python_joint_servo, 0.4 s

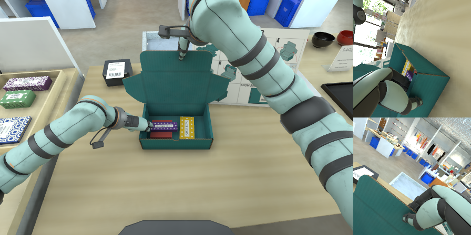R joints 74 25 -32 100 74 -122 103, 571 -12 281, 14 20 -97, 99 0 14, 0, tips 13 34 104, 18 43 105, 2 43 105. L joints 36 47 -34 116 81 -72 -24, 467 120 59, 42 0 -91, 0 100 0, 4, tips 14 -31 104, 18 -47 105, 5 -48 105. Torso joints 231. Base. Head 0 45. Camera 147 1 547, 60 0 -80, 0 -100 0
right.servo_j([1.299, 0.435, -0.554, 1.749, 1.296, -2.130, 1.791])
right.gripper.move(0.000)
right.move_thumb(0.013, 0.034, 0.104)
right.move_index(0.018, 0.043, 0.105)
right.move_middle(0.002, 0.043, 0.105)
left.servo_j([0.626, 0.821, -0.589, 2.032, 1.420, -1.261, -0.427])
left.gripper.move(0.004)
left.move_thumb(0.014, -0.031, 0.104)
left.move_index(0.018, -0.047, 0.105)
left.move_middle(0.005, -0.048, 0.105)
torso.move(0.231)
base.move(0.000, 0.000, 0.000)
head.move(0.000, 0.780)

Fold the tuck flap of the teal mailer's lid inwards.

right.servo_j([1.211, 0.467, -0.614, 1.954, 1.064, -2.066, 1.808])
right.move_thumb(0.017, 0.062, 0.088)
right.move_index(0.015, 0.022, 0.094)
right.move_middle(0.004, 0.035, 0.100)
left.servo_j([0.622, 0.816, -0.592, 2.024, 1.413, -1.255, -0.436])
left.gripper.move(0.000)
left.move_thumb(0.017, -0.059, 0.089)
left.move_index(0.016, -0.026, 0.094)
left.move_middle(0.004, -0.037, 0.100)
